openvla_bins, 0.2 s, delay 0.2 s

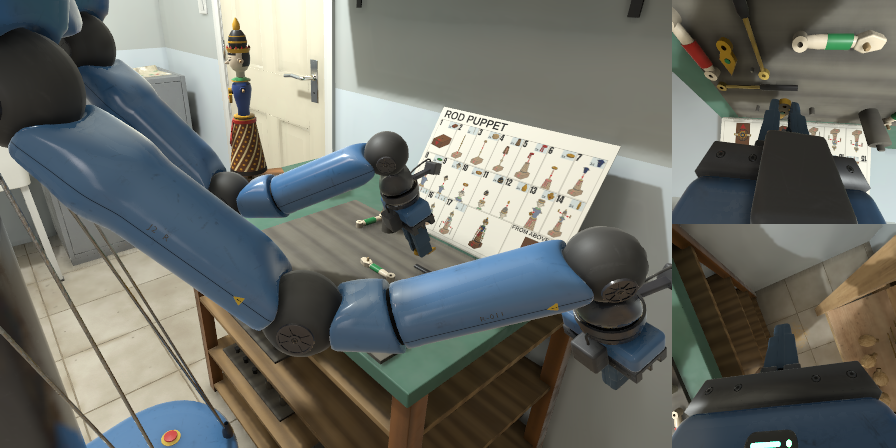R 361 194 585, 42 69 59, 44 41 -80, 0. L 167 44 901, 37 73 58, -44 -41 80, 16. Base. Camera 520, 0 -89 -45

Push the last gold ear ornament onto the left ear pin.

128 128 128 128 128 128 0 128 128 128 128 128 128 0 122 147 128
